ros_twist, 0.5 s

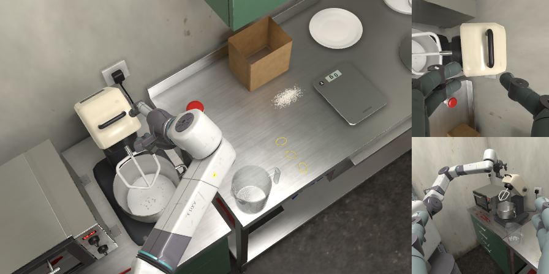R 448 -91 630, -24 97 -7, 96 23 -14, 126, tips 0 -75 146, 12 74 147, -12 74 147. L 438 705 508, 31 70 -64, 56 41 72, 47, tips 0 33 145, 12 -31 146, -12 -32 147. Camera -52 378 1483, 44 15 -88, 20 -98 -7

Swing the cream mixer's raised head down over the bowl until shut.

right_twist: {linear: {x: 0.000, y: 0.001, z: 0.000}, angular: {x: 0.00, y: 0.00, z: 0.00}}
right_gripper: {position: 0.126}
right_thumb: {thumb_x: 0.000, thumb_y: 0.000, thumb_z: 0.000}
right_index: {index_x: 0.000, index_y: 0.000, index_z: 0.000}
right_middle: {middle_x: 0.000, middle_y: 0.000, middle_z: 0.000}
left_twist: {linear: {x: 0.021, y: 0.081, z: -0.010}, angular: {x: -0.14, y: -0.08, z: 0.14}}
left_gripper: {position: 0.048}
left_thumb: {thumb_x: 0.000, thumb_y: 0.000, thumb_z: 0.000}
left_index: {index_x: 0.000, index_y: 0.000, index_z: 0.000}
left_middle: {middle_x: 0.000, middle_y: 0.000, middle_z: 0.000}
